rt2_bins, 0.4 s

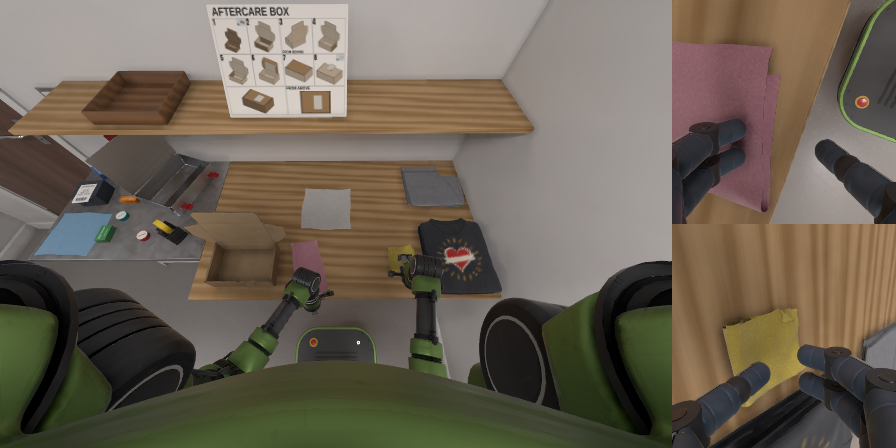R 403 -265 122, 64 0 -77, 77 0 64, 20, tips 0 -19 145, 12 18 146, -12 18 147. L 302 97 6, 28 6 -96, -94 -19 -29, 51, tips 0 32 145, 12 -36 146, -12 -36 146. Base. Head 0 60. Camera 97 -1 975, 50 0 -87, 0 -100 0

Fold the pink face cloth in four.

0 128 128 128 128 128 128 214 128 128 128 128 128 128 128 128 128 122 134 123 137 81 109 174 128 130 130 128 130 129 128 130 129 128 128 128 128 128
